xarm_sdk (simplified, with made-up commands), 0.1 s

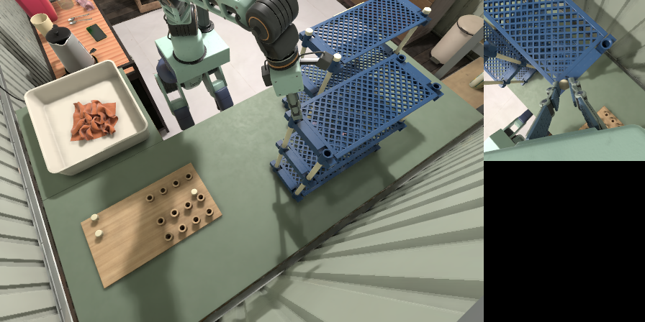R 637 56 1211, 18 31 -94, 86 -51 -1, 22. Base. Camera 887 -284 1738, -34 23 -91, 53 84 1
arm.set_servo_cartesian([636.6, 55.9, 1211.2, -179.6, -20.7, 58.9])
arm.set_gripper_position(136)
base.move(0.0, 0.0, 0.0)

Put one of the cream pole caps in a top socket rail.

arm.set_servo_cartesian([637.8, 55.0, 1203.0, -179.3, -20.1, 58.8])
arm.set_gripper_position(0)
base.move(0.0, 0.1, 0.0)
